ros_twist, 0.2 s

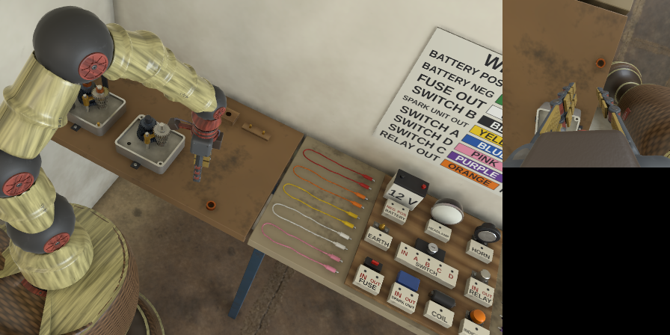R 443 -120 117, 0 1 -100, -93 -36 -1, 44. Base. Camera -192 -467 1169, 56 18 -81, 50 -85 16

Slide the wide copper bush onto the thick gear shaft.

twist: {linear: {x: -0.062, y: -0.174, z: -0.111}, angular: {x: -0.01, y: 0.00, z: 0.03}}
gripper: {position: 0.044}
cmd_vel: {linear: {x: 0.000, y: 0.000}, angular: {z: 0.00}}
